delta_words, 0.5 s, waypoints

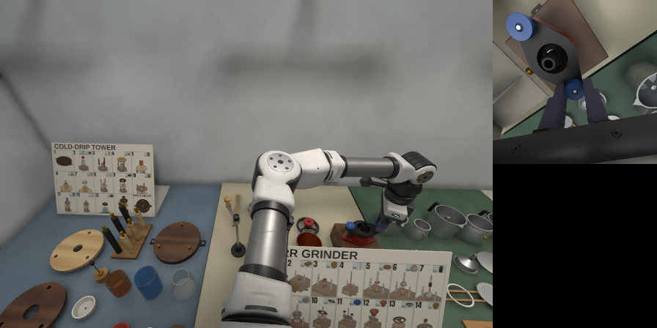R 413 545 415, 0 100 0, 44 0 90, 23. Base. Camera 1474, 0 60 80, 100 0 0

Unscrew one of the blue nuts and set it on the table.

R away 1 ccw 17 open 15 B500500500
